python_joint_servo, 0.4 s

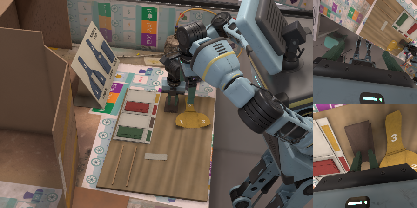R joints 66 79 -82 104 73 -61 134, 355 -465 804, 1 1 -100, -97 25 0, 20. L joints 146 17 -93 77 -54 106 -116, 433 69 1326, 0 0 -100, 0 -100 0, 110. Torso joints 482. Base. Camera 735 1190 2251, -13 -75 -65, -99 16 3
right.servo_j([1.144, 1.373, -1.430, 1.823, 1.282, -1.070, 2.340])
right.gripper.move(0.020)
left.servo_j([2.543, 0.294, -1.625, 1.343, -0.943, 1.852, -2.017])
left.gripper.move(0.110)
torso.move(0.482)
base.move(0.000, 0.000, 0.000)

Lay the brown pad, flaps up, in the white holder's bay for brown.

right.servo_j([1.140, 1.395, -1.425, 1.816, 1.299, -1.063, 2.308])
right.gripper.move(0.078)
